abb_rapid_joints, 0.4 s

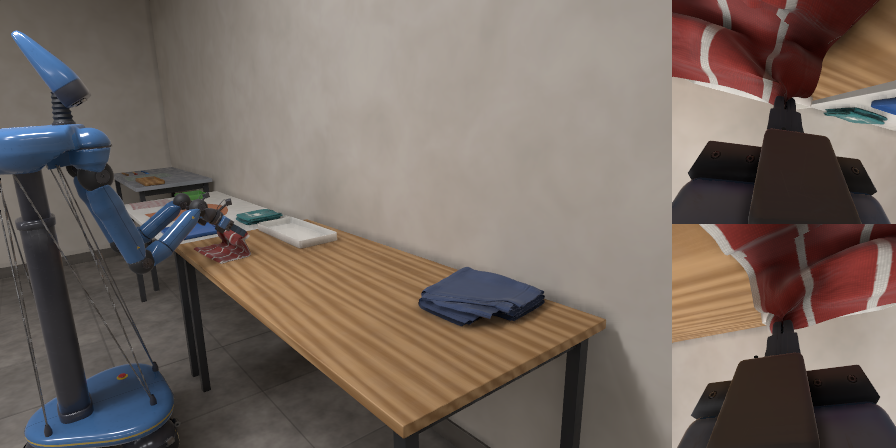R joints -17 12 113 -17 -76 -162, 631 -115 103, 78 -6 -62, 7 100 0, 1. L joints -21 11 115 -19 -80 -154, 611 90 103, 76 5 -64, -14 99 -8, 2. Torso joints 571. Base. Camera -123 -2041 628, 53 81 -24, 83 -56 -5
T_ROB_R: MoveAbsJ [-16.8,12.1,113.1,-16.8,-75.9,-162.3], vmax, fine, tool0;
T_ROB_R: g_MoveTo 1.4;
T_ROB_L: MoveAbsJ [-20.9,11.4,115.2,-19.0,-79.8,-153.9], vmax, fine, tool0;
T_ROB_L: g_MoveTo 2.1;
Set_torso [571.1];
Set_base [0.0,0.0,0.0];

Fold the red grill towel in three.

T_ROB_R: MoveAbsJ [-18.3,5.7,116.3,-20.5,-67.5,-159.3], vmax, fine, tool0;
T_ROB_R: g_MoveTo 0.8;
T_ROB_L: MoveAbsJ [-23.2,4.9,118.6,-23.5,-72.0,-150.4], vmax, fine, tool0;
T_ROB_L: g_MoveTo 0.0;
Set_base [0.1,-0.1,0.0];
